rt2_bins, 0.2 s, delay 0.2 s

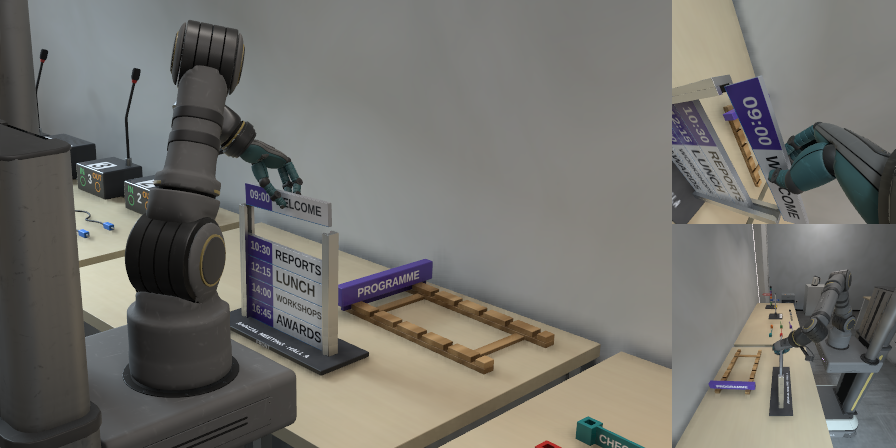R 431 233 255, 2 -53 -85, 100 -1 3, 3, tips 13 31 104, 19 47 105, 5 47 105. Base. Camera -556 -958 698, 65 70 -30, 74 -68 1

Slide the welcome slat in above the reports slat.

0 128 128 124 128 128 128 255 127 129 128 128 128 128 128 128 128 128 128 128
